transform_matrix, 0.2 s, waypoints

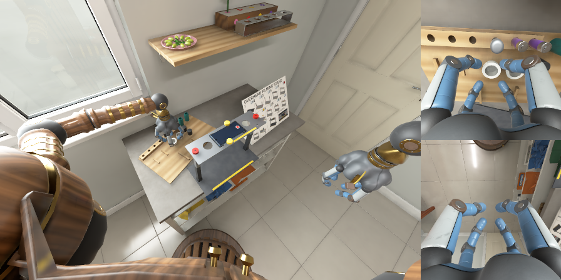R 426 -409 249, 0 0 -100, 100 2 0, 38, tips 0 -29 179, 28 0 179, 0 29 178, -28 0 179. L 639 374 62, 0 -1 -100, 91 41 0, 62, tips 0 41 179, 41 0 179, 0 -41 179, -41 0 179. Base. Camera 109 15 812, 60 13 -79, 21 -98 0
right matrix: -0.020 1.000 0.002 0.426 1.000 0.020 -0.001 -0.409 -0.001 0.002 -1.000 0.249; gripper: 0.038; thumb: 0.000 -0.029 0.179; index: 0.028 0.000 0.179; middle: 0.000 0.029 0.178; ring: -0.028 0.000 0.179
left matrix: -0.411 0.912 0.000 0.639 0.912 0.411 -0.006 0.374 -0.005 -0.002 -1.000 0.062; gripper: 0.062; thumb: 0.000 0.041 0.179; index: 0.041 0.000 0.179; middle: 0.000 -0.041 0.179; ring: -0.041 0.000 0.179
base: 0.000 0.000 0.000

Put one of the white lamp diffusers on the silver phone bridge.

right matrix: -0.020 1.000 0.002 0.426 1.000 0.020 0.000 -0.409 0.000 0.002 -1.000 0.249; index: 0.029 0.000 0.178; middle: 0.000 0.028 0.178; ring: -0.028 0.000 0.178
left matrix: -0.411 0.912 0.000 0.639 0.912 0.411 -0.006 0.374 -0.006 -0.002 -1.000 0.056
